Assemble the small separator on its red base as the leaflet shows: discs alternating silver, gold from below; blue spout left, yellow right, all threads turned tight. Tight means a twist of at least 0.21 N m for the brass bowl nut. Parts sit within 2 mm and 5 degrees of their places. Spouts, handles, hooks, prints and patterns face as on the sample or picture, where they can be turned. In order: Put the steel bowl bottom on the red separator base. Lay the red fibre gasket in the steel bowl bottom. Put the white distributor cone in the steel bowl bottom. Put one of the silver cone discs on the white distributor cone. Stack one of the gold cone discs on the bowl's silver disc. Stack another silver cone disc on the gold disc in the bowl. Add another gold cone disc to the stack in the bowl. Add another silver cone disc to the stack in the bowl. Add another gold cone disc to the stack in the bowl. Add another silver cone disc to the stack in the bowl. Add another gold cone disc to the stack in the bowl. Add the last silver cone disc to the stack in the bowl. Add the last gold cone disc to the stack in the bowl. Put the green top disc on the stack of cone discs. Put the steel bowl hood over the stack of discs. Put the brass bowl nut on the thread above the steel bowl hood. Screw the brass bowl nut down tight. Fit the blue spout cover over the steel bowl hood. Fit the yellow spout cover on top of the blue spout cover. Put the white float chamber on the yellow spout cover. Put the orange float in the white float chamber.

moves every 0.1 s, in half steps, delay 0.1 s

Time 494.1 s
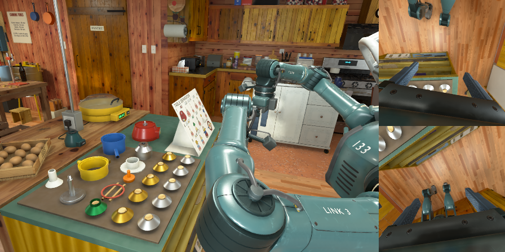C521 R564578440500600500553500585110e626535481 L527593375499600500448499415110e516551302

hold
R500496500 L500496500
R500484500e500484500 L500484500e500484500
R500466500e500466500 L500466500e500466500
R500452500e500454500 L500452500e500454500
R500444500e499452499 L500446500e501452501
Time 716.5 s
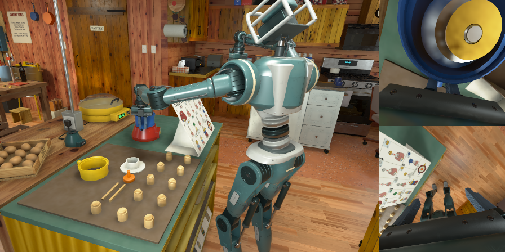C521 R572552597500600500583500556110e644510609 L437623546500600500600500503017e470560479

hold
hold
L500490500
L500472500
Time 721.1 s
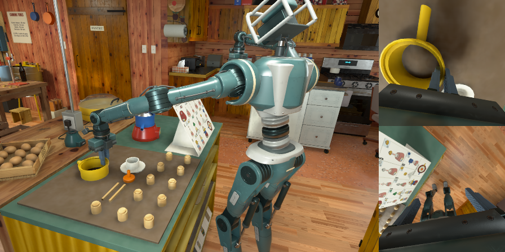C521 R572552597500600500583500556110e644510609 L409636471500600498552501585010e474553445

L500492503
L503478506
L508464518500504500500
L516458535500512500500
L525456557500518500500
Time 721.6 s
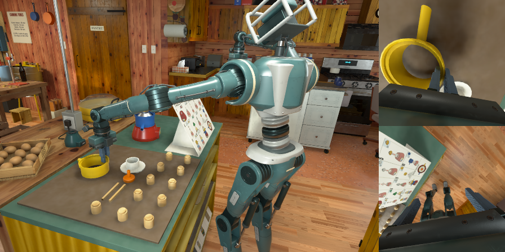C521 R571552596500600500583500556110e644510609 L410632472500600499553501585010e474552443

L533454573500524500500
L539452587500528500500
L540452588500528500500
L540452591501528499500e491496521
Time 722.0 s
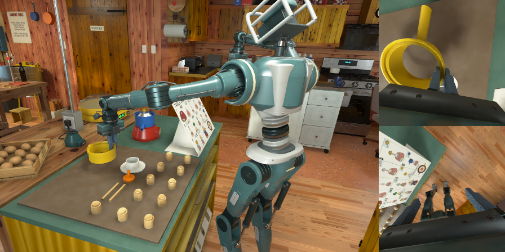C521 R571552597500600500583500556110e644510609 L416623486500600499566501575010e474549443

L539452590501528499500
L540452588500528500500
L540454588500526500500
L540452588500526500500
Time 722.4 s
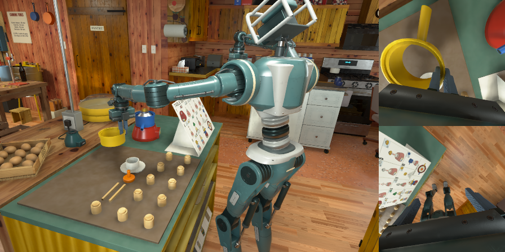C521 R571552597500600500583500556110e644510609 L424613505500600499580501560010e472549448

L540450588500528500500
L539452587500528500500
L539452587500528500500
L540456588500528500500
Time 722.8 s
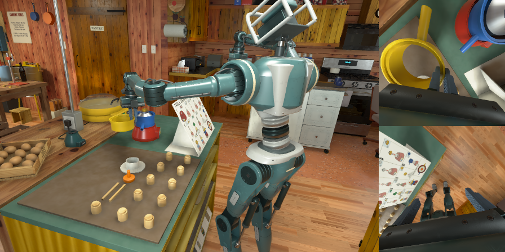C521 R571552597500600500583500556110e644510609 L432603524500600499590501543010e469551459

L540456591500530500500
L542462592500530500500
L541466594500530500500
L542476592500526500500
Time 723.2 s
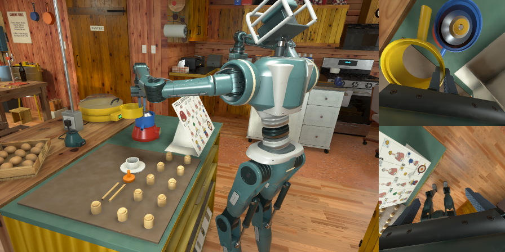C521 R571552597500600500583500556110e644510609 L440594543500600499597500524010e468551474

L543486594501520501500
L539496584501514501500
L527502562501510501500
L517504538
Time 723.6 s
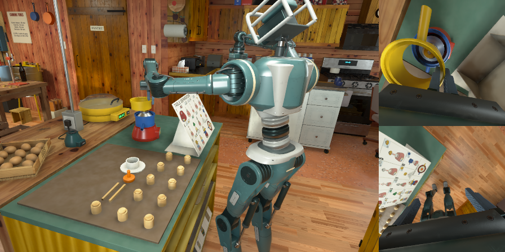C521 R572552597500600500583500556110e644510609 L448590562499600499600501508010e470550491

L507502515500502500500
hold
hold
hold
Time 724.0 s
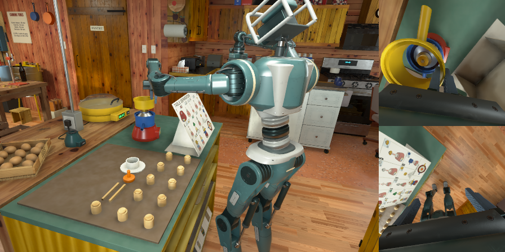C521 R571552597500600500583500556110e644510609 L450591567500600499600500506010e471550496

hold
L500512497500502503500
L498526496502504504500
L499542499
L500546500
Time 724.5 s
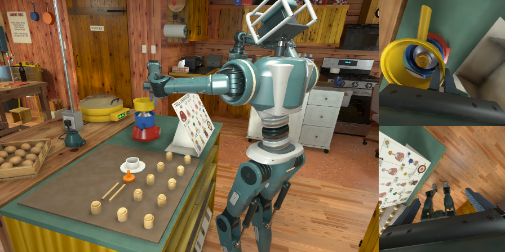C521 R572552597500600500583500556110e644510609 L450594566498600499600502504010e471551495

L500538500
L500524500
L500516500
L501512499
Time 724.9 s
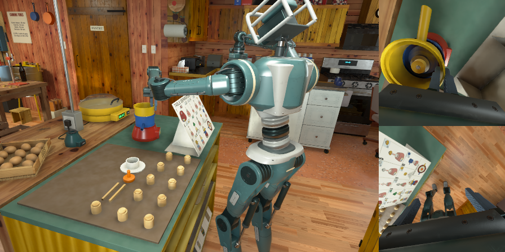C521 R572552597500600500583500556110e644510609 L450602566498600500600502504010e471554494

L500506500
L500502500
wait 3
L500498500
L499496501
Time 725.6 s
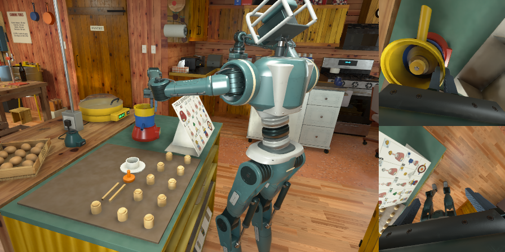C521 R572552597500600500583500556110e644510609 L450603566497600499600503504010e471555494

hold
L500500500
L500502500
L500502500
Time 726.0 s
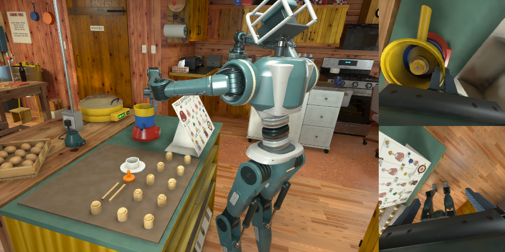C521 R572552597500600500583500556110e644510609 L450603566498600500600502504010e471555494

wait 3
L501498501
L501496501
L501498501
L500502500
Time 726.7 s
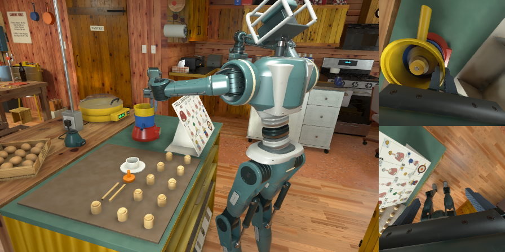C521 R571552597500600500583500556110e644510609 L450603566498600500600502504010e471555494

hold
hold
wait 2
L500500500500500500512
hold
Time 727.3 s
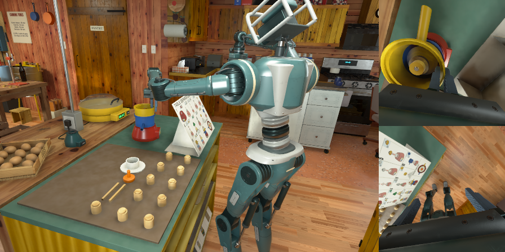C521 R572552597500600500583500556110e644510609 L450603566498600500600502504010e471555494

hold
hold
L500498500
L500480500
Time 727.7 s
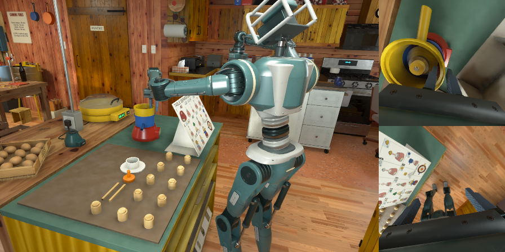C521 R572552597500600500583500556110e644510609 L450603566498600499600502504022e471555494

L500458497
L498440490
L498438479
L496456469500494500500
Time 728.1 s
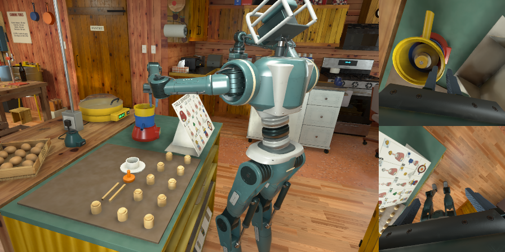C521 R572552597500600500583500556110e644510609 L450594565497600500600503504022e470552494

L493484461500486500500
L492506448499476499500
L491518434499466499540
L489528418499462499540
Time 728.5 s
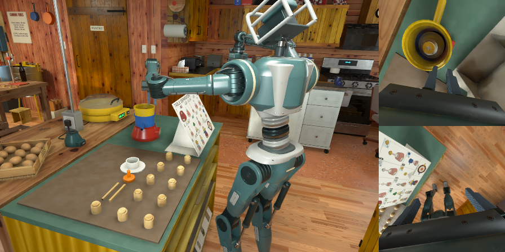C521 R572552597500600500583500556110e644510609 L449591556498600499599502516022e469550486

L488538408500462500540
L488542406501462499540
L488544406501462499534
L486544404499462499500
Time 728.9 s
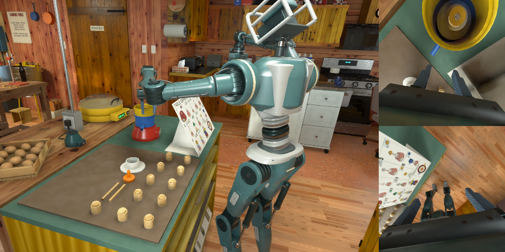C521 R571552597500600500583500556110e644510609 L447599537498600499590502543055e468552468

L486544404499462499500
L488542406501462499500
L488542406501462499500
L486544404499460499500
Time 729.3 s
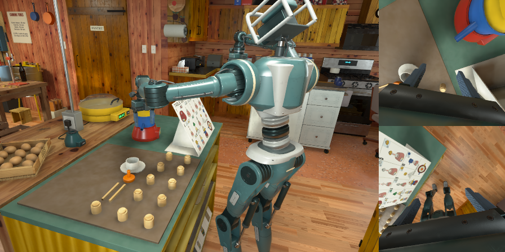C521 R571552597500600500583500556110e644510609 L444608517499600499575501566076e472550450

L486544407499460499500
L488542411500462500500
L488540417500462500500
L490536424500464500500
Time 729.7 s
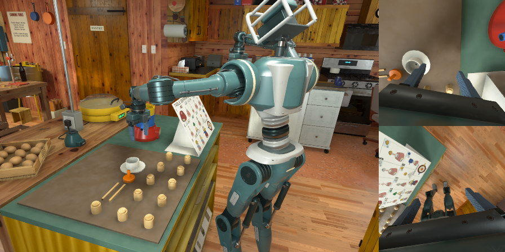C521 R572552597500600500583500556110e644510609 L442617498500600499554501584076e477543436

L490536430500468500500
L490540427500474500500
L488546422500480500500
L491540434500486500500
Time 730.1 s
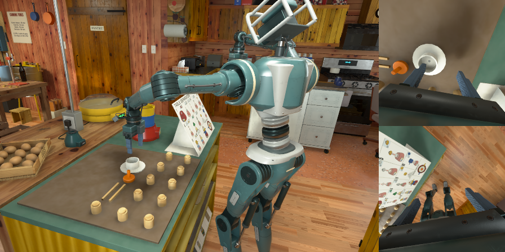C521 R572552597500600500583500556110e644510609 L440625482500600499534501594076e481538429

L493532449500490500500
L497518475
hold
hold
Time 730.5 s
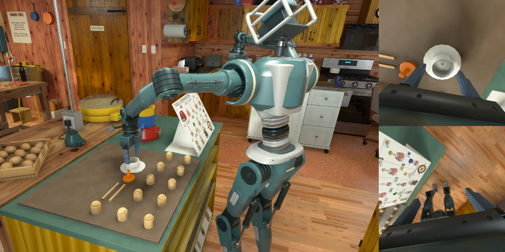C521 R572552596500600500583500556110e644510609 L439631473500600499528501596076e483535427

hold
hold
L499518501
L499536501
L500540500
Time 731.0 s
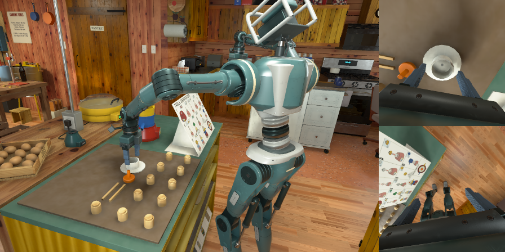C521 R572552596500600500583500556110e644510609 L439633474500600499529501596076e483536428

L500530500
L501518499
L500506500
hold
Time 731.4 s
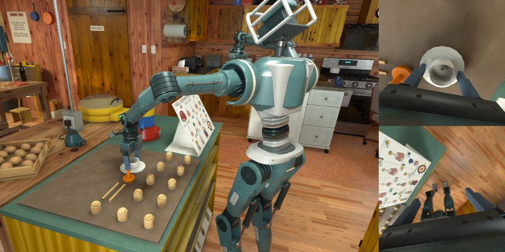C521 R572552597500600500583500556110e644510609 L439638473500600499529501596076e481539430

hold
L500500500500500500495
hold
L500500500500500500495
hold
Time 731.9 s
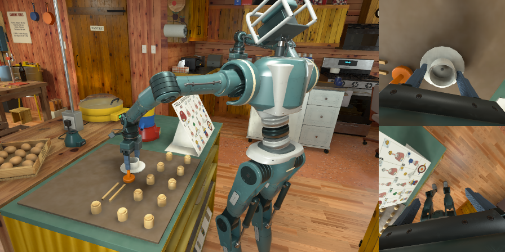C521 R572552597500600500583500556110e644510609 L439638474500600499529501596071e481539430

L500500500500500500495
hold
L500500500500500500495
hold
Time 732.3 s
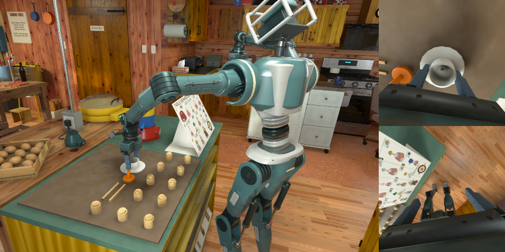C521 R572552597500600500583500556110e644510609 L439638474500600499529501596061e481539430

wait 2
L500496500500500500495
L500480500
L500456503
L500424511
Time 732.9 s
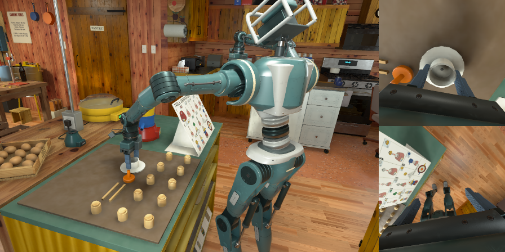C521 R571552597500600500583500556110e644510609 L439637473500600499529501596059e481538429

L499402521e516480480
L500396538e510494487
L499402554
L499412571
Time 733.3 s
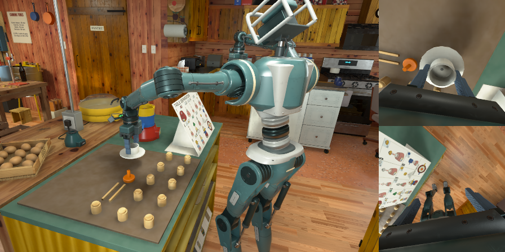C521 R572552596500600500583500556110e644510609 L439619478500600499529501596058e484535426

L499426585
L498438598
L498448603
L500458608
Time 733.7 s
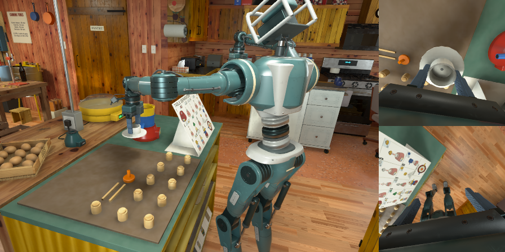C521 R572552596500600500583500556110e644509609 L438602495500600499528501596058e479540433

L500464610
L499466612
L499466612
L500468610
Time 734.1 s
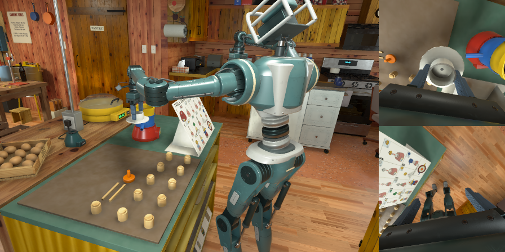C521 R571552596500600500583500556110e644509609 L438594518500600499528501596058e471549451

L501470612
L500474610
L499482612
L499494612
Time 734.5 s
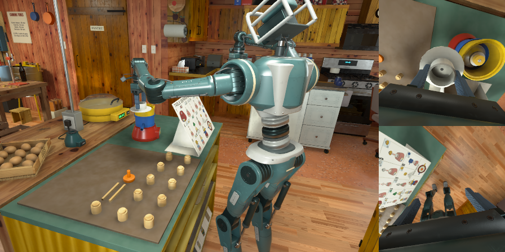C521 R571552597500600500583500556110e644509609 L437588541500600499528501596058e468551475

L500506605
L501514583
L500520558
L498516528
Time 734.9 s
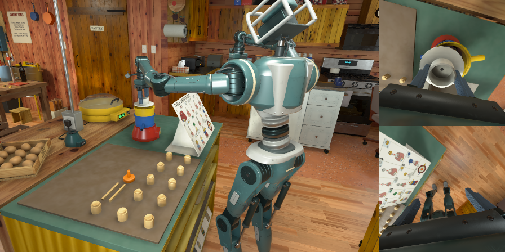C521 R572552597500600500583500556110e644509609 L437588562500600498528501596058e471549498

hold
hold
hold
hold
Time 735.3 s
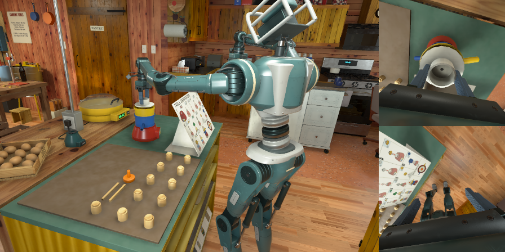C521 R571552596500600500583500556110e644509609 L437590566500600499528501596058e473549501

L499508499
L499516499
L497520500
L499518501
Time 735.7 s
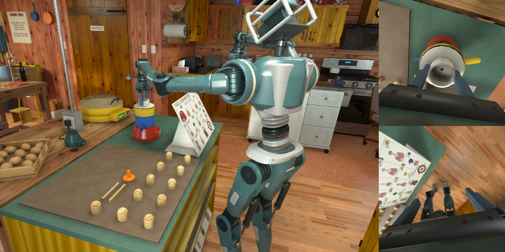C521 R572552597500600500583500556110e644509609 L437592566500600499528501596058e472550501

hold
hold
hold
L500500500500500500512
hold
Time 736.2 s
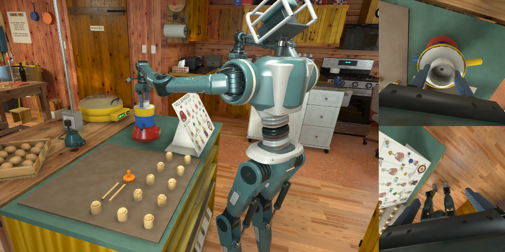C521 R572552597500600500583500556110e644509609 L437594566500600499528501596058e473551501

hold
hold
L500496500
L500482500
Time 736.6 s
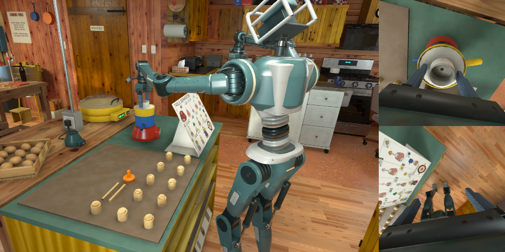C521 R572552597500600500583500556110e644509609 L437594566500600499528501596070e473551501

L501460499
L501434490
L499416477
L500428450
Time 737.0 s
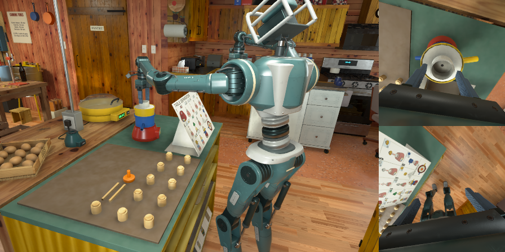C521 R571552597500600500583500556110e644509609 L437587565500600499528501596070e472548501

L501454424500500500495e475484419
L500490404e475496393
L502516397500500500495
L504536397
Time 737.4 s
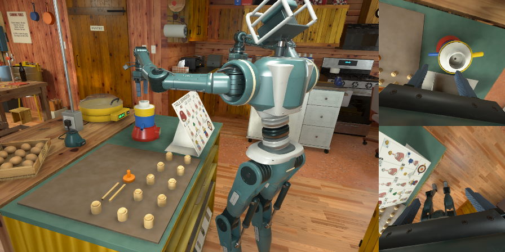C521 R572552597500600500583500556110e644510609 L437576551499600499528501596065e468544487

L503544401500500497495
L502546402
L502548402499500499495
L502548402
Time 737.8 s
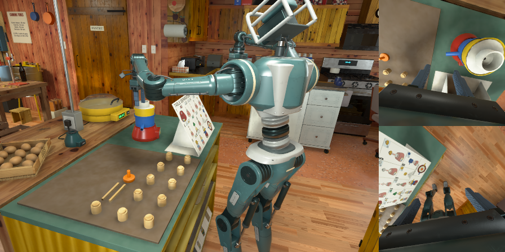C521 R572552597500600500583500556110e644510609 L438584530500600500528501596056e468547464

L502548402500500500495
L502546402
L502546402500500500495
L503548404
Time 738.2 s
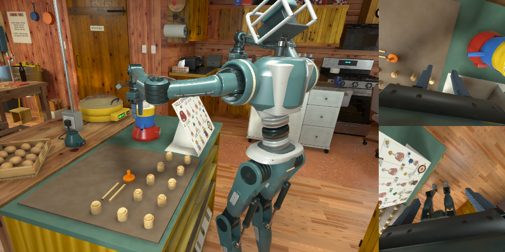C521 R572552597500600500583500556110e644510609 L439594510499600499528501596046e473545443

L503548401499500499495
L502546402
L502548402500500500495
L503548404
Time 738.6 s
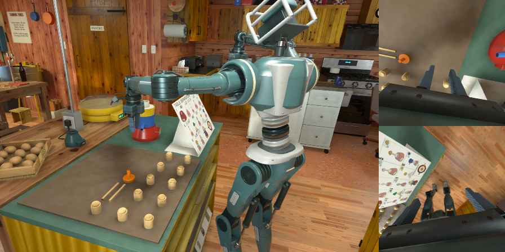C521 R572552597500600500583500556110e644510609 L439604489500600499529501596036e482537429

L502548402500500500497e537472461
L500548404e535478467
L502550405e529482472
L503552407
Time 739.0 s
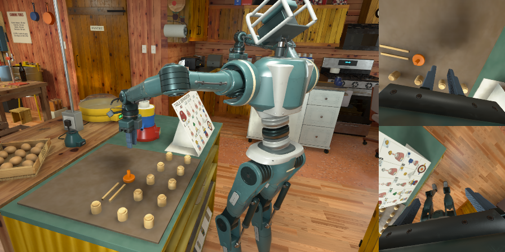C521 R572552597500600500583500556110e644510609 L440614469500600499529501596028e490531420

L502550414
L500542431
L500530453
L499516477
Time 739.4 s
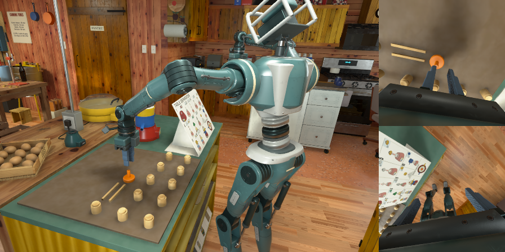C521 R572552596500600500583500556110e644509609 L441625451500600499529501596028e494528417

L500506492
hold
hold
hold
L501516501
